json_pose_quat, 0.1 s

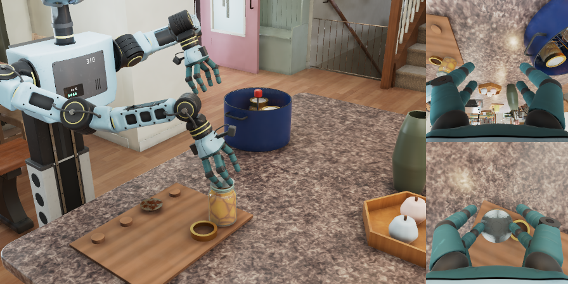R 691 36 154, 46 18 -87, 40 -92 2, 64, tips 18 -41 131, 19 39 132, -19 30 131, -19 -31 131. L 399 295 288, 42 7 -91, -14 99 1, 73, tips 19 45 131, 19 -45 131, -19 -45 131, -19 44 131. Base. Camera 1426 -877 808, -59 69 -42, 76 64 -2
{"right": {"position": [0.691, 0.036, 0.154], "rotation": [0.040, -0.947, -0.198, -0.251], "gripper": 0.064, "thumb": [0.018, -0.041, 0.131], "index": [0.019, 0.039, 0.132], "middle": [-0.019, 0.030, 0.131], "ring": [-0.019, -0.031, 0.131]}, "left": {"position": [0.399, 0.295, 0.288], "rotation": [0.216, -0.065, 0.974, 0.021], "gripper": 0.073, "thumb": [0.019, 0.045, 0.131], "index": [0.019, -0.045, 0.131], "middle": [-0.019, -0.045, 0.131], "ring": [-0.019, 0.044, 0.131]}, "base": [0.000, 0.000, 0.000]}

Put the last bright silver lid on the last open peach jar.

{"right": {"gripper": 0.092, "thumb": [0.018, -0.054, 0.131], "index": [0.019, 0.054, 0.131], "middle": [-0.019, 0.031, 0.132], "ring": [-0.019, -0.033, 0.132]}, "left": {"middle": [-0.019, -0.046, 0.131], "ring": [-0.019, 0.045, 0.131]}}
